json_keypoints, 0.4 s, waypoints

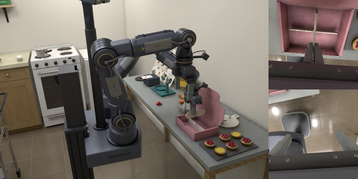R 301 -330 381, 0 0 -100, 0 -100 0, 110. L 491 -68 118, 8 1 -100, 9 -100 0, 2. Base. Camera -111 -1188 786, 21 90 -38, 97 -25 -5
{"right": {"points": [300.8, -329.8, 500.9, 300.6, -264.6, 381.0, 300.6, -394.6, 380.7]}, "left": {"points": [481.0, -69.1, 237.6, 492.1, -79.2, 118.1, 490.1, -57.6, 118.0]}, "base": [0.0, 0.0, 0.000]}

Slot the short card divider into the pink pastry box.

{"right": {"points": [300.8, -330.0, 500.7, 300.7, -264.9, 380.8, 300.7, -394.9, 380.7]}, "left": {"points": [488.3, -68.3, 169.6, 499.7, -77.8, 50.1, 497.9, -57.9, 50.0]}, "base": [-0.4, 0.7, 0.000]}
